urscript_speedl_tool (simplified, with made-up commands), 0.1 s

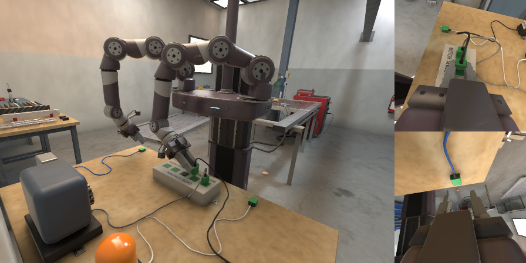R -307 365 979, 36 79 49, -80 0 60, 48. L -7 338 633, 64 57 -52, -64 1 -77, 25. Base. Camera 436, 1 30 95, 100 -3 0

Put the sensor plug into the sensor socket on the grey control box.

right: speedl(in_tool([0.000, 0.000, 0.000, 0.00, 0.00, 0.00]), a=5)
right: rq_move(126)
left: speedl(in_tool([-0.022, -0.002, 0.015, 0.00, 0.00, 0.00]), a=5)
left: rq_move(255)
set_base([0.000, 0.000, 0.00])
